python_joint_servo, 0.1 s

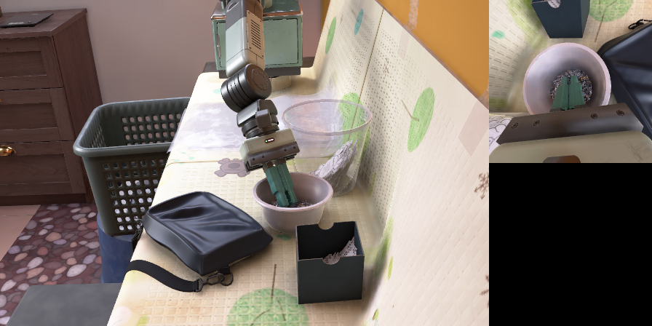R joints -2 89 0 33 43 25 127, 797 56 46, 60 30 -74, 37 -93 -8, 5. Camera 1606 41 534, -89 -6 -45, -4 100 -6
arm.servo_j([-0.030, 1.553, -0.006, 0.570, 0.759, 0.432, 2.220])
arm.gripper.move(0.005)

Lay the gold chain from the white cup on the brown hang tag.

arm.servo_j([-0.031, 1.565, -0.008, 0.555, 0.758, 0.435, 2.224])
arm.gripper.move(0.008)
